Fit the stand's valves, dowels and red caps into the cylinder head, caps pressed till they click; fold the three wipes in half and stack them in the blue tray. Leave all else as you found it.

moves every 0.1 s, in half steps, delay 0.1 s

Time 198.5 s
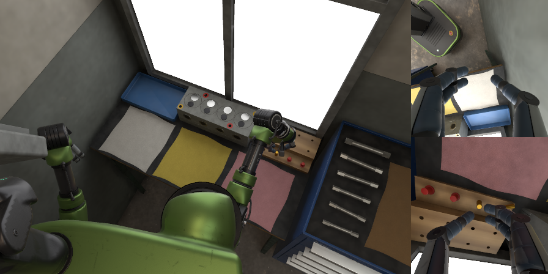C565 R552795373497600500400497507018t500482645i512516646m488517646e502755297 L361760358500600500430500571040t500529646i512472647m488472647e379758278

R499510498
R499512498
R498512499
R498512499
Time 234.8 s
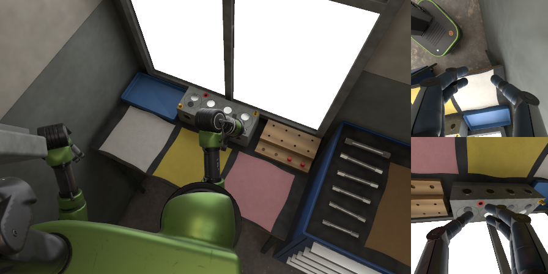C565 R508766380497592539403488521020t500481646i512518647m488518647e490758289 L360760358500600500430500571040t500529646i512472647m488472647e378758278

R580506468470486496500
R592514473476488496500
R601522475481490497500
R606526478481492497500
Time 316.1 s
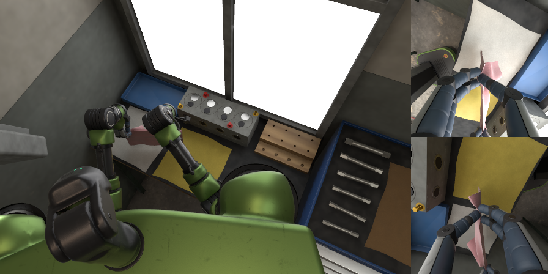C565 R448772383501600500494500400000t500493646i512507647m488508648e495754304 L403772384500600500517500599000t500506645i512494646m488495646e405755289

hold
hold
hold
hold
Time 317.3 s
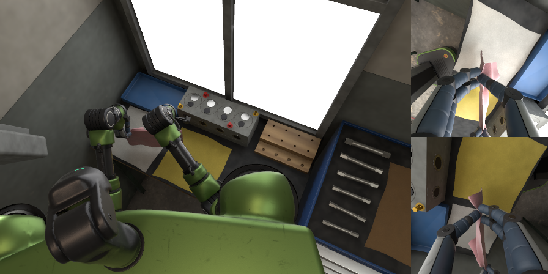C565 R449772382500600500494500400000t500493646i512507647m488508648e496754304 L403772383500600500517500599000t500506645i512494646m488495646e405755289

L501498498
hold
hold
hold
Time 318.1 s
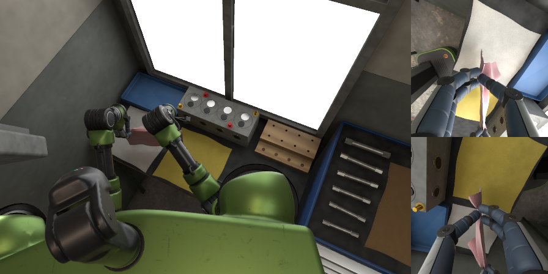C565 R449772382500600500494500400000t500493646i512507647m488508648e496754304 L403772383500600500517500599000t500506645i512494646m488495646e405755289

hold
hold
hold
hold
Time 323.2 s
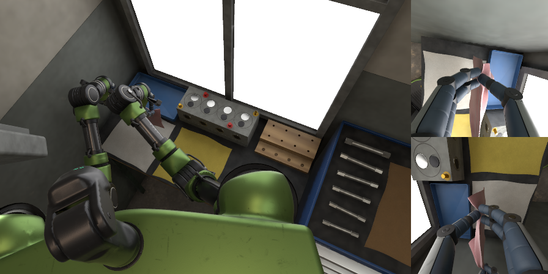C565 R426763405506599512465514407000t500494646i512507648m488508648e473738322 L384763421489595530539476589000t500506645i512494646m488495646e398746309

R511488542508506498500 L513488557516502498500
R519492547510504497500 L521490556515502496500
R524492550510502497500 L524490558517500495500
R526492551510502497500 L526492557517500493500
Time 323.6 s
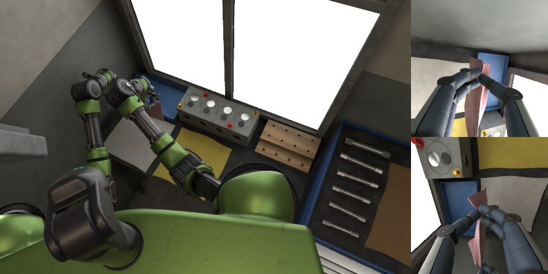C565 R428762413508598517463519409000t500494646i512507648m488508648e472735326 L387762431491592539540468586000t500506645i512494646m488495646e398743313

R527490553510502497500 L526490557517500493500
R525490555510502497500 L524490560517500493500
R528492557510504497500 L527490561517500495500
R531492560510504497500 L527492563517500495500
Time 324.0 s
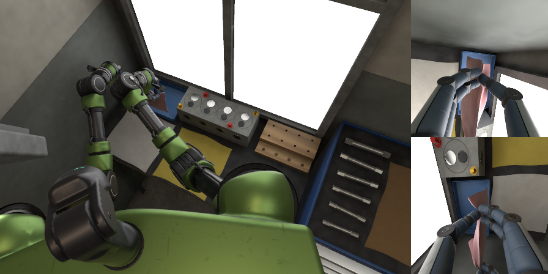C565 R432760423510597522462524411000t500494646i512507648m488508648e473732330 L391760442495588547538458582000t500505645i512494646m488495646e399740318

R531492560512502497500 L527492563517500493500
R531492562511502495500 L527492563517500493500
R532492564511502495500 L527492563517500493500
R532492566509502495500 L529492563515500496500
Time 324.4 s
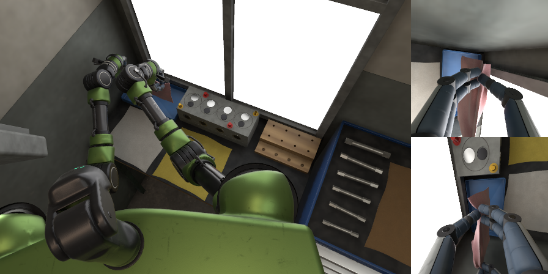C565 R436759434513595527461530413000t500494646i512507648m488508648e473729335 L396759453499583555536449578000t500505645i512494646m488495646e400736324

R534492565510502497500 L530492564515500496500
R531494560510502497500 L529492561515500496500
R529494554510502497500 L525494553513500494500
R524496543 L521494540511500495500
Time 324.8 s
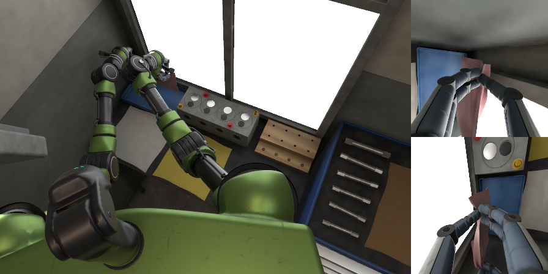C565 R441758445515594532460535415000t500494646i512507648m488508648e474724340 L401759465501579562535442573000t500505645i512494646m488495646e401729330

R518494530506502498500 L514494529510500497500
R514496515
hold
R506498498 L501496498
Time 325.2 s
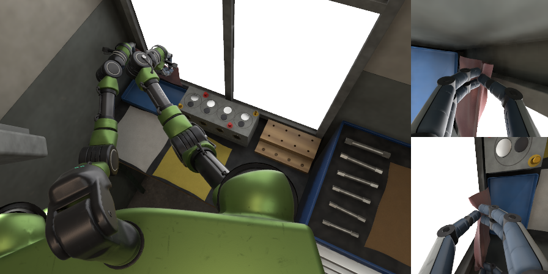C565 R443758449516593534460537416000t500494646i512507648m488508648e474722343 L403758469502576565534438571000t500505645i512494646m488495646e402726333

hold
hold
hold
hold
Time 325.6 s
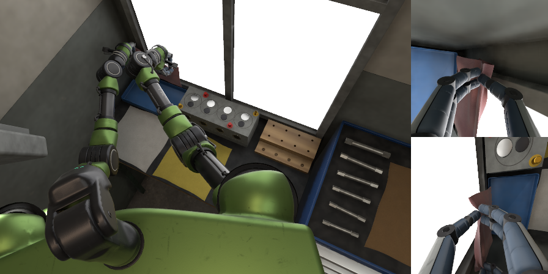C565 R443758449516593534460538416000t500494646i512507648m488508648e474722343 L403758469502576565534438571000t500505645i512494646m488495646e402726333

hold
hold
R503500497
R503508497e499504504 L501506496e500502506
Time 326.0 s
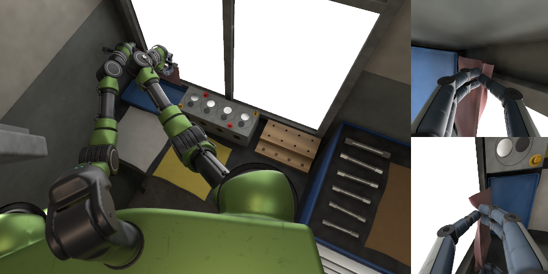C565 R443758449516593534460538416000t500494646i512507648m488508648e474721343 L403758469502576565534438571000t500505645i512494646m488495646e402726333

R503524497e499520504 L501522496e500518506
R505544497e501536504 L501544498e500534506
R503560497e501546504 L499558498e500542506
R503562497e501548504 L499560498e500544506
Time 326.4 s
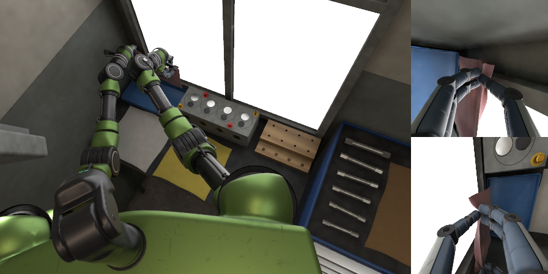C565 R444764449516593534460538416000t500494646i512507648m488508648e474727343 L403765469503576565534438571000t500505645i512494646m488495646e402731333

R503554497e499546504 L499552496e499544504
R503548497e501546504 L501546496e499544504
R503540497e499546504 L501538496e499544504
R503528497e499538504 L501524496e500538506
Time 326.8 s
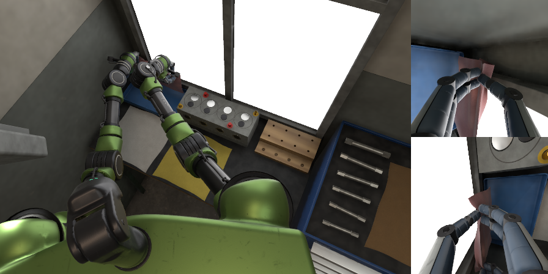C565 R443774450516593534460538416000t500494646i512507648m488508648e474736343 L403774469502576565534438571000t500505645i512494646m488495646e402740333

R503512497
hold
hold
L501498496
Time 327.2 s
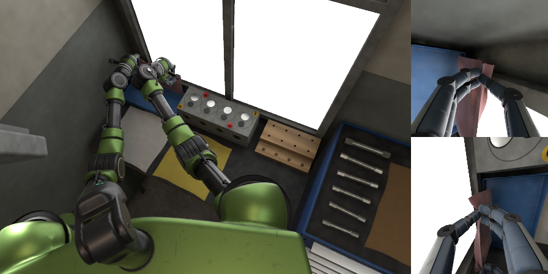C565 R443775450516593534460538416000t500494646i512507648m488508648e474739343 L403775469502576565534438571000t500505645i512494646m488495646e402743333

hold
hold
hold
hold
hold
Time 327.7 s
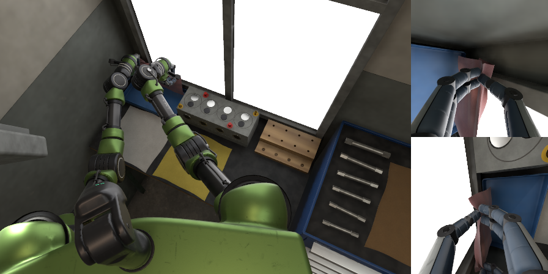C565 R443775450516593534460538416000t500494646i512507648m488508648e474739343 L403776469502576565534438571000t500505645i512494646m488495646e402743333

hold
hold
hold
R505504497 L503502495
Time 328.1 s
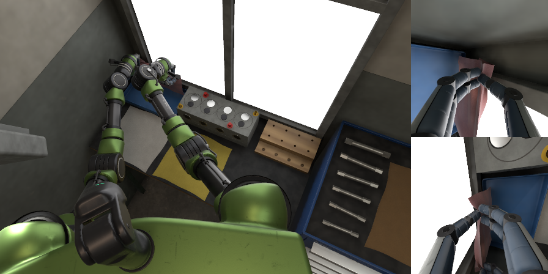C565 R443775450516593534460538416000t500494646i512507648m488508648e474739343 L403776469502576565534438571000t500505645i512494646m488495646e402743333

R508510498 L505508495
R512520499 L509516494
R512524499 L508520492
R507526494 L505522488
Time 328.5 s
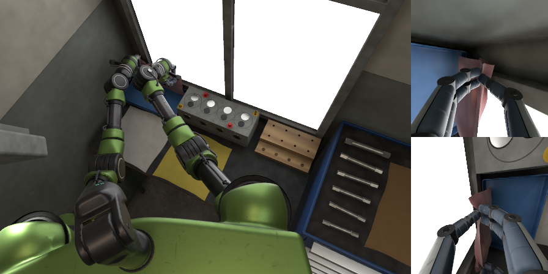C565 R444777450516593534460538416000t500494646i512507648m488508648e475739343 L404778468503576565534438571000t500505645i512494646m488495646e402744333

R501524487 L500522485
R495522481 L495520483
R494522477502500499500 L492518479
R491520473 L491518475501500498500
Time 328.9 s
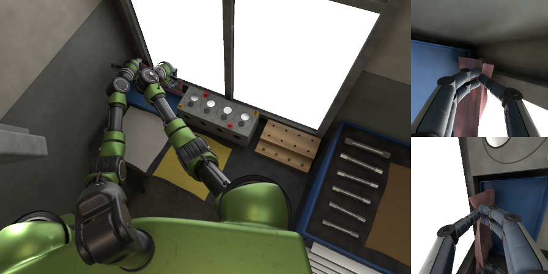C565 R444782448516593534460538416000t500494646i512507648m488508648e475742341 L404782467502576565534438571000t500505645i512494646m488495646e402746331

R491520473 L491518475
R490518472502500499500 L491518473
R490518472 L491516473
R490518472502500499500 L490518472
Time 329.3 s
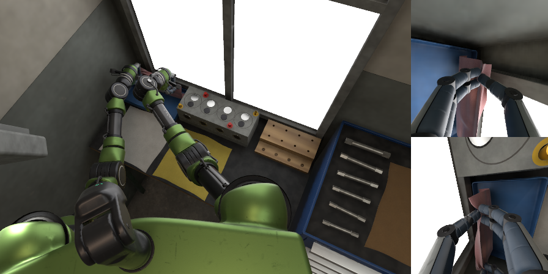C565 R442786444517592535460539417000t500494646i512507648m488508648e475745337 L402785463503576565534438571000t500505645i512494646m488495646e401750327

R490518472502500499500 L491516473
R490520472 L491518473
R491518473502500499500 L491516475502500499500
R491520473 L491518473
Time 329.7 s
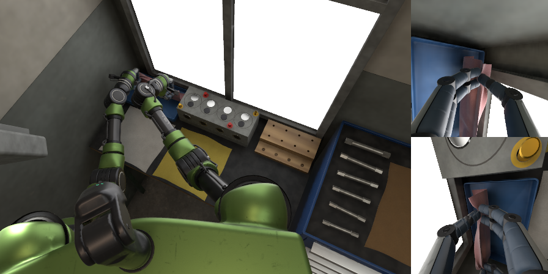C565 R440789439517592536460540417000t500494646i512507648m488508648e475748334 L400789458503576565534438571000t500505645i512494646m488495646e400754323

R491518473502500499500 L489516474
R491518473 L489516474
R491518473 L491514473
R491518473 L491514475
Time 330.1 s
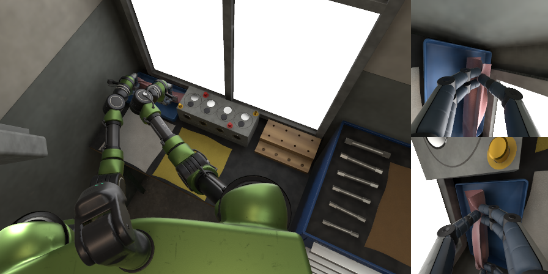C565 R438792435517591537460541418000t500494646i512507648m488508648e475750331 L398792454504575566533437570000t500505645i512494646m488495646e400757318

R491518473501500498500 L491516473502500499500
R491518473 L491514475
R491518473 L491516473
R491518473 L489514474
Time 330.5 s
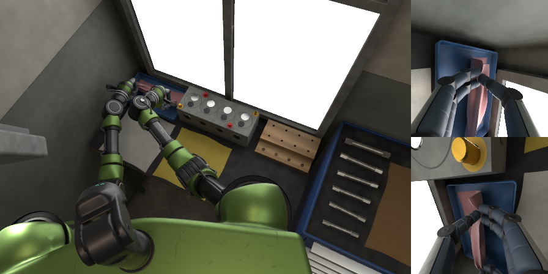C565 R436796431518591537461541418000t500494646i512507648m488508648e474752328 L396795450504575566533436570000t500505645i512494646m488495646e399760314

R491518475 L489514474
R492516477 L491514475
R494514479 L492510479
R495512483 L495510483
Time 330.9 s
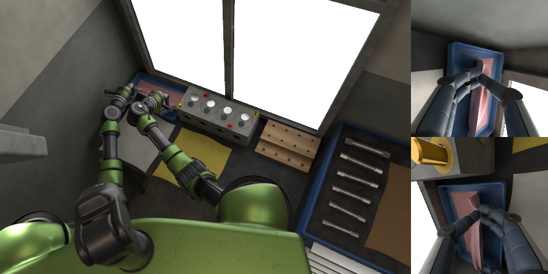C565 R434799427518591537461542418000t500494646i512507648m488508648e474753326 L394798446504575567533436570000t500505645i512494646m488495646e399763311

R498508486 L496506486502500499500
R499504490
hold
R501498498
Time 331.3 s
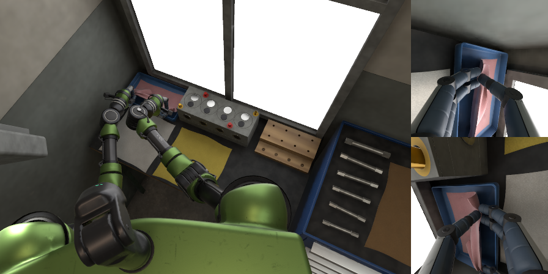C565 R433801425518591537461541418000t500494646i512507648m488508648e474754325 L393799444504574567533436569000t500505645i512494646m488495646e399763309

hold
hold
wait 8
R501494498t500522488i500482491m500482491 L501492498t500481490i500515493m500515493
R501492498t500510493i500492495m500491495 L501488498t500492495i500506496m500506496
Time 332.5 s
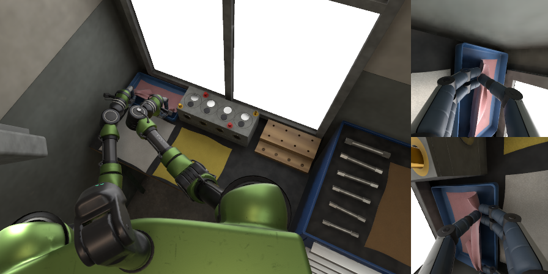C565 R433801425518591537461541418000t500494646i512507648m488508648e474754325 L393799444504574567533436569000t500505645i512494646m488495647e399763309

R501490498t500496498i500503498m500503498 L501488498t500505499i500495499m500495499
R501492496t500490499i500508499m500508499 L499492496t500511501i500491500m500490500
R501492496t500489500i500509500m500509500 L501494496t500512502i500490501m500490501
R501492496t500492501m500506501 L500492494t500508501i500493501m500493501
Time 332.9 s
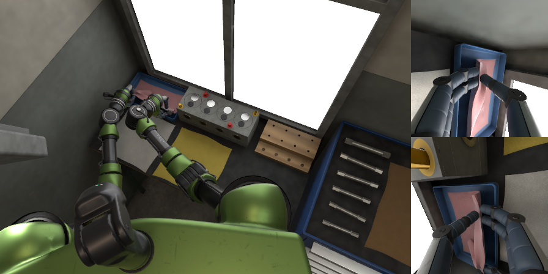C565 R433799425518591537461541418010t500486645i512513646m488514646e474754325 L393798444504574567533436569010t500514645i512487646m488487646e399764309

R500490494i500503500 L500490492t500503500i500497500
R499488490t500500501 L497486488
R496484486 L496484486i500501500
R496480486t500501500 L496480485m500501500
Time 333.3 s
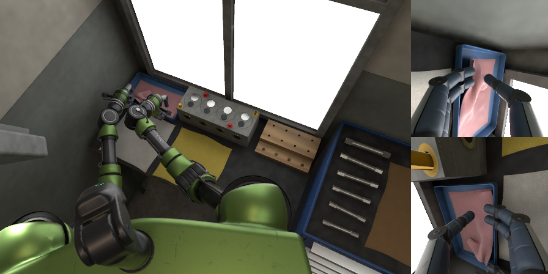C565 R433798424518591537461541418016t500483646i512516646m488516647e474755324 L392796443504574567533436569016t500517645i512484646m488484647e399764307

R496474486 L496474485
R496466486 L495468483
R496458486 L493458483
R496454486 L495452483
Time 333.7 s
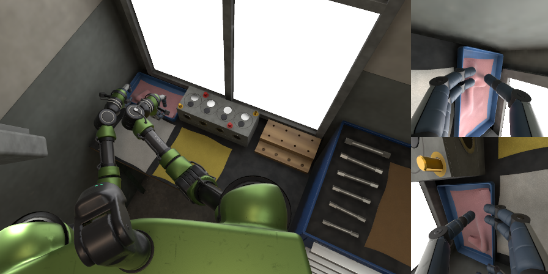C565 R432793422518591537461541418015t500484646i512516646m488516647e474755323 L391791440504574567533436569015t500517645i512485646m488485647e398766305

R499464490 L496462486
R500480494
hold
hold
